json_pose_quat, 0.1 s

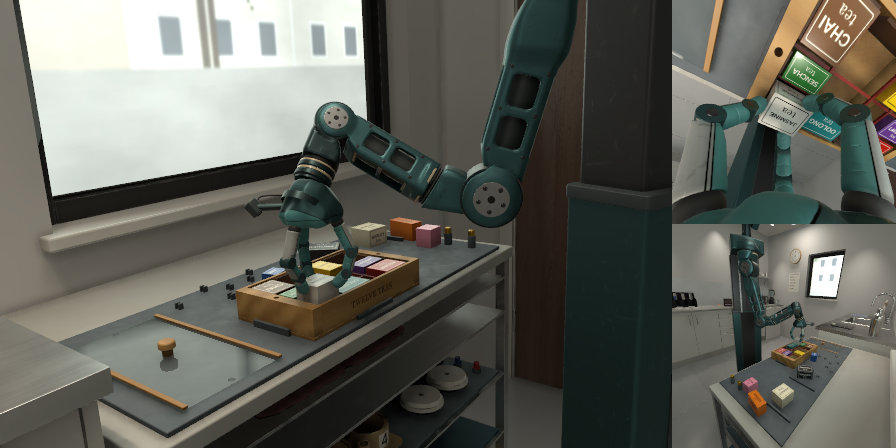R 248 314 88, 0 -1 -100, 43 -90 1, 48, tips 0 -31 152, 29 17 152, -28 16 152. Base. Camera -572 655 381, 88 -41 -22, -43 -90 -6
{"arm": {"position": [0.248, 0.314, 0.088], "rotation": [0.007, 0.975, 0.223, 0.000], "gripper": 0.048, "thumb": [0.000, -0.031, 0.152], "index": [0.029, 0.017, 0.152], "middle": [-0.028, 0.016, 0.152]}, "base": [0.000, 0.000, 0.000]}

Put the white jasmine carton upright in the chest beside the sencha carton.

{"arm": {"position": [0.248, 0.314, 0.084], "gripper": 0.033, "thumb": [0.000, -0.024, 0.150], "index": [0.015, 0.013, 0.148], "middle": [-0.013, 0.011, 0.147]}}
